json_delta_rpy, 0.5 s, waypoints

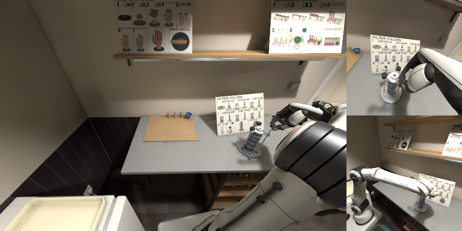R 408 -480 1154, 29 28 -91, 87 -48 13, 9, tips 21 46 176, 22 89 177, 9 64 89, -15 61 80, -31 59 72. Base. Camera 27 140 1553, 81 -14 -57, -17 -99 0

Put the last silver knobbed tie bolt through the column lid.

{"arm": {"position": {"x": -0.1, "y": -0.1, "z": -31.4}, "rotation": {"roll": 0.0, "pitch": -0.5, "yaw": 0.0}, "grip": 0.00, "thumb": {"thumb_x": 1.2, "thumb_y": 10.2, "thumb_z": -2.9}, "index": {"index_x": 1.1, "index_y": -8.9, "index_z": -2.1}, "middle": {"middle_x": -0.2, "middle_y": -0.4, "middle_z": 0.4}, "ring": {"ring_x": 0.1, "ring_y": 0.1, "ring_z": -0.2}, "little": {"little_x": 0.8, "little_y": -0.4, "little_z": 0.4}}, "base": {"forward": 0.0, "left": 0.1, "turn_left": 0.0}}
